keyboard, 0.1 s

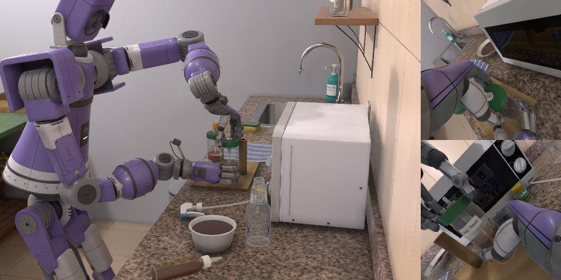R 60 587 1628, 74 21 64, 65 -1 -76, 47, tips 16 12 124, 21 73 125, 4 75 125, -13 77 122. L 56 490 1626, 0 100 0, -68 0 -74, 70, tips 15 -4 125, 21 -89 125, 4 -89 125, -12 -90 122. Base. Camera 646, 0 29 96, 100 1 0

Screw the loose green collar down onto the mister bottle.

R> x15 L> x8 index 0 1 0 middle 0 1 0
